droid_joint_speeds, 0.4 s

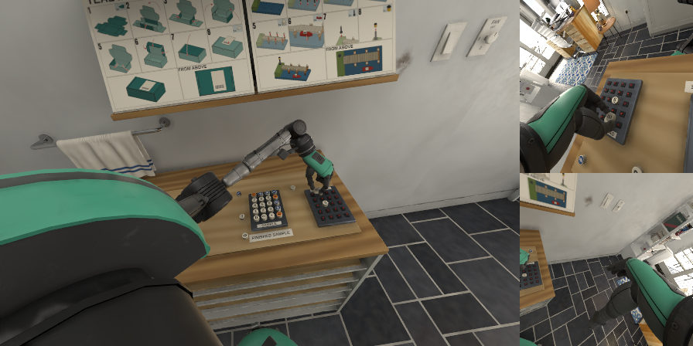R joints 130 29 -71 89 -96 106 -122, 483 -73 1280, 0 0 -100, 100 0 0, 96, tips 15 -12 123, 21 106 124, 4 106 125, -13 107 122, -28 104 102. L joints 50 35 -25 71 78 -91 -71, 555 242 819, -1 0 -100, -10 99 0, 5, tips 15 -33 124, 15 -61 125, 7 -45 63, -10 -42 56, -22 -42 51. Torso joints 225. Base. Head 43 34. Camera 130 60 1284, 51 56 -65, 67 -73 -10

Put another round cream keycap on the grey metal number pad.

[0.00, 0.00, 0.00, 0.00, 0.00, 0.00, 0.00, 0.00, 0.000, 0.000, 0.000, 0.000, 0.000, 0.000, 0.000, 0.000, 0.000, 0.000, 0.000, 0.000, 0.000, 0.000, 0.000, 0.28, -0.24, -0.12, -0.47, -0.09, 0.01, -0.18, 1.00, 0.000, 0.000, 0.000, 0.000, 0.000, 0.000, 0.000, 0.000, 0.000, 0.000, 0.000, 0.000, 0.000, 0.000, 0.000, 0.000, 0.000, 0.000, 0.000, 0.00, 0.00]
